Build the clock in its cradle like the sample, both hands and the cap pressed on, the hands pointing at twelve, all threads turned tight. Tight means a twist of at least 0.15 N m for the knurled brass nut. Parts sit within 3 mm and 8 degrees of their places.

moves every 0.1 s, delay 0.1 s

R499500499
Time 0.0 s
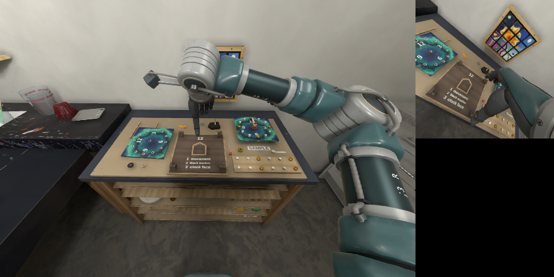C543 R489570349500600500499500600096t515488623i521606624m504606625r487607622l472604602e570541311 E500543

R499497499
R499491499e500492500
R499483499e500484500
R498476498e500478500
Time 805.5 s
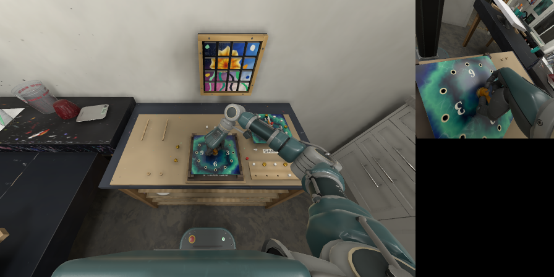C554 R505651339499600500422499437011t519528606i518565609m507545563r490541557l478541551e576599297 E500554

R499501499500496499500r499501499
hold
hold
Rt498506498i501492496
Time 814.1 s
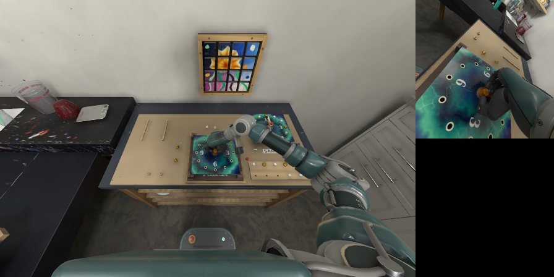C554 R506651340500600500400500497011t519528606i517565608m507543567r490540559l479539554e588601287 E500554

R498500499500467500500m500500497r500501498l500501498
R498500499500475500500
R498500499501483500500
R499500499501488500500m500501498r499501499l500501499
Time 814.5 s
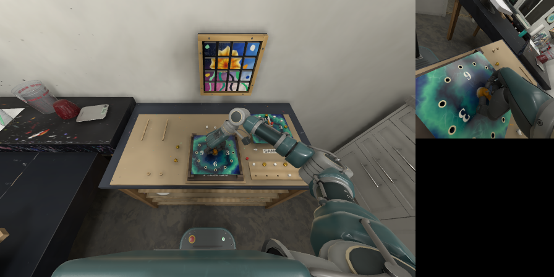C554 R505651339500600500407500463011t519528606i517565608m507543564r491541558l479540552e583600292 E500554

R499500499500489500500
R499500499500489499500
R499501499500488499500m500501500r500501499l500501499
R499501499500486500500
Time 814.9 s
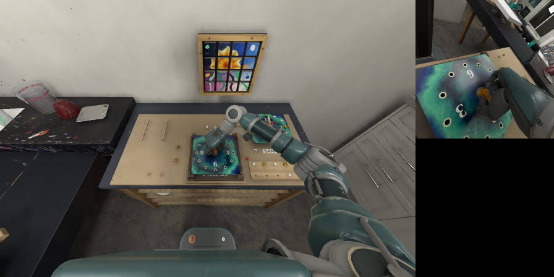C554 R505651339500600500414500448011t519528606i517565608m507544563r490542557l478541551e580600295 E500554

R499501499500484500500e489495511
R499501499500489500500
hold
hold
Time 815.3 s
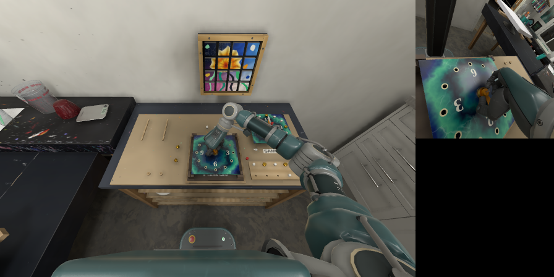C554 R505651339500600500425500434012t519528606i517565608m507545563r490542556l478542551e576598299 E500554

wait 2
Rt499504499i501494498
Rt500501500i500499500
R499501499500501500500t500499500i500501500
R499501499500503500500t500498500i500502500
R499500499500508500500t500497501i500503500
R500500499501514499500t500496501i500503500
